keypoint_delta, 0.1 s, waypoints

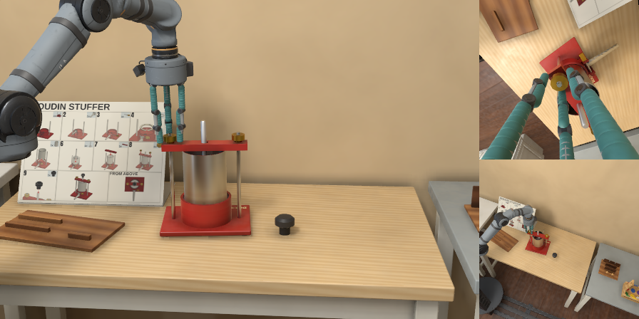R -183 480 1662, 1 100 0, -14 0 99, 41. Base. Camera 723, 0 31 95, 100 1 0

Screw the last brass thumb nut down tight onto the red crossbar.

R502500499524500512470499491 B500500500
